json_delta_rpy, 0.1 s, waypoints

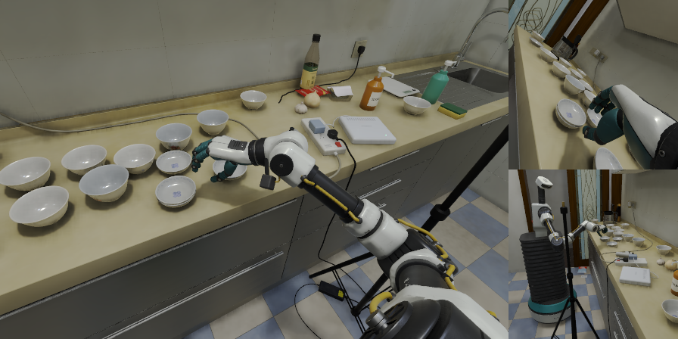R 531 -264 962, 44 34 -83, 63 54 56, 36, tips 15 21 124, 21 73 126, 4 72 125, -12 73 121, -28 75 110. Base. Head -38 37. Camera 104 -58 1384, 57 -49 -66, -61 -79 5

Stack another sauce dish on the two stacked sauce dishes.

{"arm": {"position": {"x": 6.4, "y": -99.1, "z": -23.0}, "rotation": {"roll": -0.9, "pitch": 5.1, "yaw": 5.8}, "thumb": {"thumb_x": -0.2, "thumb_y": -0.5, "thumb_z": -0.2}, "index": {"index_x": 0.0, "index_y": -0.2, "index_z": 0.0}, "middle": {"middle_x": -0.2, "middle_y": -1.2, "middle_z": -0.3}, "ring": {"ring_x": 0.1, "ring_y": 0.2, "ring_z": -0.1}, "little": {"little_x": 0.0, "little_y": 0.2, "little_z": 0.0}}, "head": {"pan": 0.6, "tilt": 0.0}}
